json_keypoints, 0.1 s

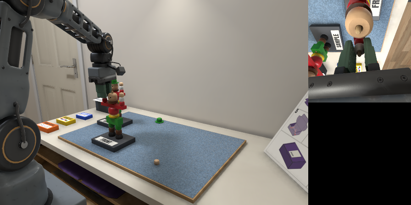R 447 140 198, 0 0 -100, -98 -18 0, 18. Base. Camera -64 -521 382, 75 61 -26, 63 -78 -2
{"arm": {"points": [446.6, 140.1, 317.7, 465.7, 143.9, 197.8, 428.2, 137.0, 197.6]}, "base": [0.0, 0.0, 0.000]}

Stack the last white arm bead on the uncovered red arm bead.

{"arm": {"points": [446.7, 140.1, 317.7, 473.2, 145.3, 197.8, 421.0, 135.7, 197.6]}, "base": [0.0, 0.0, -0.001]}
